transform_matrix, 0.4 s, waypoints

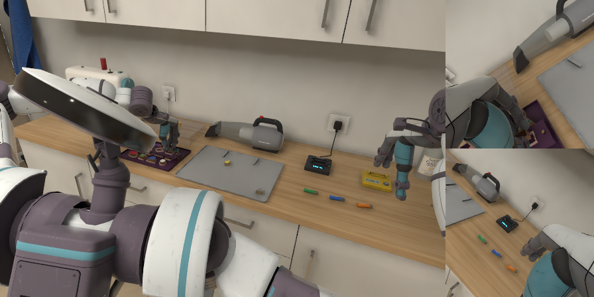R 384 -633 234, 0 0 -100, 100 0 0, 119, tips 21 -14 152, 30 130 154, 6 130 155. L 720 73 68, 0 -1 -100, -97 25 -1, 9, tips 22 -43 152, 34 -72 154, 9 -71 154. Base. Camera -274 -297 623, 87 13 -48, 16 -99 3
right matrix: 0.000 1.000 0.000 0.384 1.000 0.000 0.000 -0.633 0.000 0.000 -1.000 0.234; gripper: 0.119; thumb: 0.021 -0.014 0.152; index: 0.030 0.130 0.154; middle: 0.006 0.130 0.155
left matrix: -0.251 -0.968 0.003 0.720 -0.968 0.251 -0.010 0.073 0.009 -0.005 -1.000 0.068; gripper: 0.009; thumb: 0.022 -0.043 0.152; index: 0.034 -0.072 0.154; middle: 0.009 -0.071 0.154
base: 0.000 0.000 0.000

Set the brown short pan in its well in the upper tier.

right matrix: 0.000 1.000 0.000 0.384 1.000 0.000 -0.001 -0.633 -0.001 0.000 -1.000 0.234
left matrix: -0.250 -0.968 0.004 0.720 -0.968 0.250 -0.005 0.073 0.004 -0.005 -1.000 0.065; gripper: 0.000; thumb: 0.023 -0.058 0.148; index: 0.032 -0.065 0.152; middle: 0.009 -0.063 0.151
